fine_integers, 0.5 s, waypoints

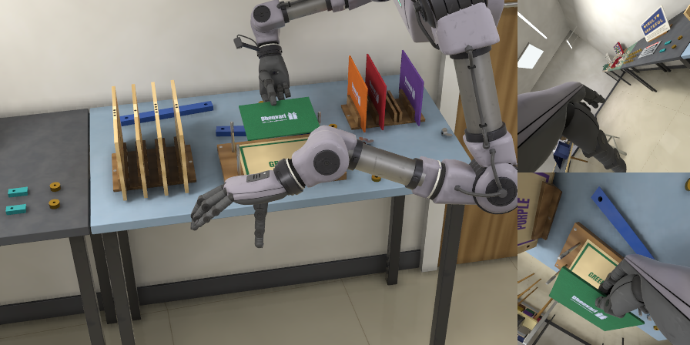R 292 -321 142, -8 99 -12, 1 -12 -99, 0, tips 15 39 124, 21 53 126, 5 54 125, -12 43 56, -28 40 50. L 432 342 297, 41 23 -89, -91 21 -36, 96, tips 15 12 123, 26 -105 124, 5 -106 125, -16 -106 122, -40 -102 103. Base. Camera 445 1501 1264, -5 -81 -59, -100 8 -3
29229,-32052,14191,-16938,-694,630,0,1509,3901,12403,2091,5311,12628,500,5353,12522,-1175,4259,5566,-2777,4023,5035,43226,34170,29656,-17174,20380,-1258,9600,1502,1199,12308,2592,-10544,12443,500,-10620,12530,-1612,-10634,12168,-3972,-10203,10318,0,0,0

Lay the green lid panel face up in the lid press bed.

29236,-31775,8043,-18214,-785,423,0,1855,6201,11406,1992,3612,11915,500,4466,12078,-1155,4180,5640,-2756,4030,5029,43231,34199,29669,-17173,20380,-1257,9600,1500,1199,12308,2592,-10544,12443,500,-10620,12530,-1612,-10634,12168,-3972,-10203,10318,19,17,-2
